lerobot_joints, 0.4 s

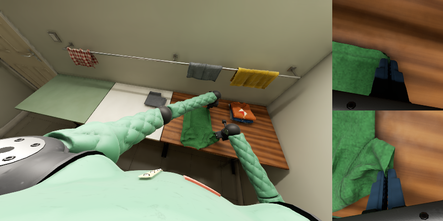R joints -4 32 -18 113 27 -84 3, 577 -303 50, 20 7 -98, 41 -91 2, 4. L joints 47 -9 -61 46 29 -72 50, 872 -228 41, 21 -3 -98, 1 -100 3, 3. Torso joints 927. Base. Camera 134 10 896, 57 15 -81, 24 -97 -1
{"right_j1.pos": -4.0, "right_j2.pos": 32.4, "right_j3.pos": -17.9, "right_j4.pos": 113.1, "right_j5.pos": 27.3, "right_j6.pos": -84.4, "right_j7.pos": 2.8, "right_grip.pos": 3, "left_j1.pos": 47.4, "left_j2.pos": -8.8, "left_j3.pos": -60.9, "left_j4.pos": 46.0, "left_j5.pos": 28.5, "left_j6.pos": -72.3, "left_j7.pos": 49.8, "left_grip.pos": 2, "t1.pos": 926.8, "forward.pos": 0.0, "left.pos": 0.0, "turn_left.pos": 0.0}

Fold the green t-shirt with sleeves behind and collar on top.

{"right_j1.pos": -3.6, "right_j2.pos": 34.1, "right_j3.pos": -17.7, "right_j4.pos": 108.9, "right_j5.pos": 35.5, "right_j6.pos": -80.9, "right_j7.pos": -5.3, "right_grip.pos": 1, "left_j1.pos": 48.9, "left_j2.pos": -12.1, "left_j3.pos": -62.9, "left_j4.pos": 40.0, "left_j5.pos": 26.3, "left_j6.pos": -73.3, "left_j7.pos": 50.1, "left_grip.pos": 0, "t1.pos": 926.8, "forward.pos": 0.0, "left.pos": 0.0, "turn_left.pos": 0.0}
